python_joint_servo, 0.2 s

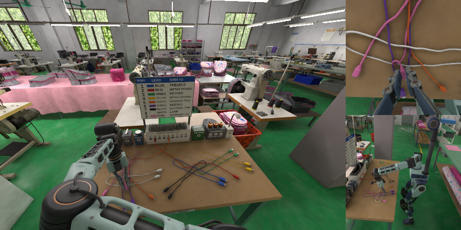R joints -78 76 -65 79 64 87 162, 381 363 37, -29 -13 -95, 42 -91 0, 13. Torso joints 366. Base. Head -6 32. Camera 9 126 724, 84 -9 -53, -10 -99 0
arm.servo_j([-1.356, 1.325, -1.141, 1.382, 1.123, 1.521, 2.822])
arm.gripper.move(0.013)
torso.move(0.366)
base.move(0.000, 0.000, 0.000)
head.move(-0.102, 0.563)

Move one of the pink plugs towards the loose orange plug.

arm.servo_j([-1.349, 1.340, -1.125, 1.379, 1.133, 1.504, 2.825])
arm.gripper.move(0.000)
head.move(-0.101, 0.561)
